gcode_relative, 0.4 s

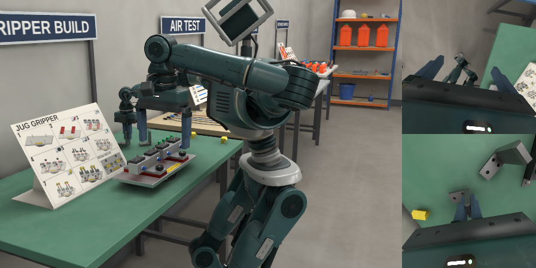R 389 -593 52, 1 2 -100, -83 56 0, 10. L 381 383 316, 0 0 -100, 71 -71 0, 110. Base. Camera 532 1264 578, -25 -93 -27, -96 26 0

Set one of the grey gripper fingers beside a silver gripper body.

T1 G91 G1 X-3.1 Y39.1 Z38.1 A-0.1 B-0.2 C23.9 S0.0
